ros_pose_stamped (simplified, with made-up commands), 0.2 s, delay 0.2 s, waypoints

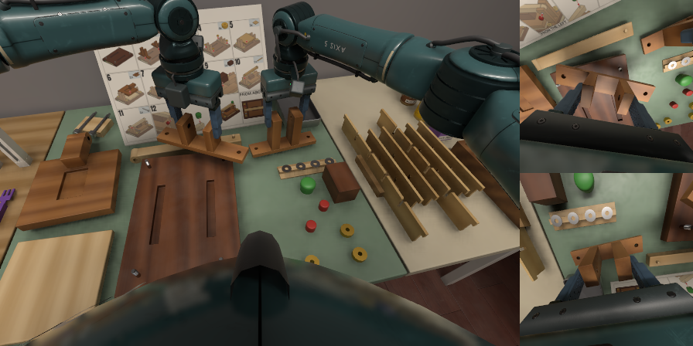R 599 -61 104, 0 0 -100, -30 95 0, 76. L 512 127 150, -1 0 -100, -33 -94 0, 76. Base. Head 0 51. Camera 106 0 499, 63 0 -78, 0 -100 0
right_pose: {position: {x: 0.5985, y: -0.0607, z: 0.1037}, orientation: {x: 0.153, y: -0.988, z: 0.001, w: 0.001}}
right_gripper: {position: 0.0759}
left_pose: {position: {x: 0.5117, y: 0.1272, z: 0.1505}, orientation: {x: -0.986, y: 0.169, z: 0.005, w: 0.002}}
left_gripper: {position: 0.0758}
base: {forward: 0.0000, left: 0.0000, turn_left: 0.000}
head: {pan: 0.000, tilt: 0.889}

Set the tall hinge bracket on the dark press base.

right_pose: {position: {x: 0.5537, y: -0.0314, z: 0.1627}, orientation: {x: 0.150, y: -0.989, z: -0.003, w: 0.001}}
right_gripper: {position: 0.0659}
left_pose: {position: {x: 0.5401, y: 0.1771, z: 0.1292}, orientation: {x: -0.999, y: -0.050, z: 0.004, w: 0.003}}
left_gripper: {position: 0.0658}
base: {forward: 0.0003, left: 0.0000, turn_left: 0.000}
head: {pan: 0.002, tilt: 0.885}
